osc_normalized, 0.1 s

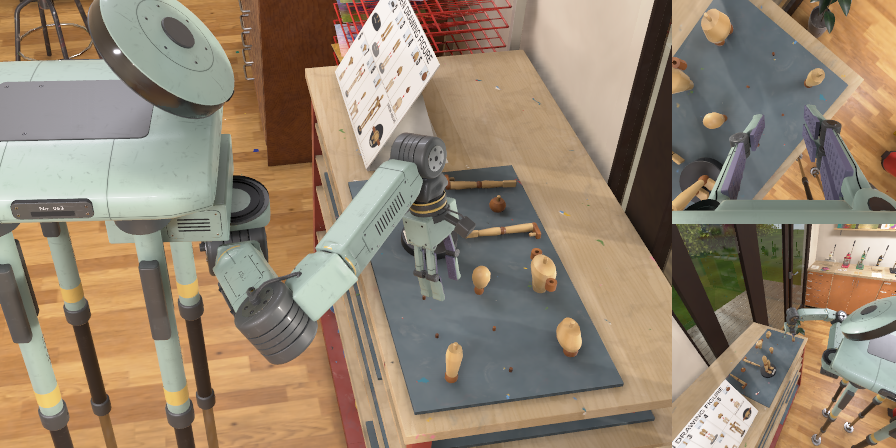R 591 -116 164, 21 -19 -96, -70 -72 -1, 50. Base. Camera 348 -1246 1293, 4 75 -66, 100 -5 1

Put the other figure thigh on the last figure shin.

[0.009, -0.122, -0.059, 0.004, 0.008, -0.046, 0.15, 0.000, 0.000, 0.000]
